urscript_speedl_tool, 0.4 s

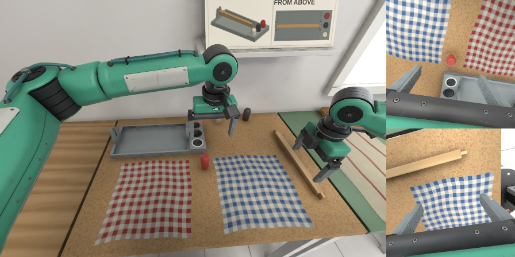R 355 415 307, -1 100 0, 3 1 -100, 110. L 56 343 360, 0 100 0, -100 0 -8, 110. Base. Head -5 42. Camera 560, 0 67 74, 100 0 0

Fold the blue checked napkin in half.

speedl(in_tool([-0.001, 0.000, 0.019, 0.00, 0.01, -0.02]), a=5) # right
rq_move(93) # right
speedl(in_tool([0.014, -0.010, 0.033, 0.00, 0.01, 0.34]), a=5) # left
rq_move(93) # left
set_base([0.000, 0.000, 0.000])
set_head([0.00, 0.00])
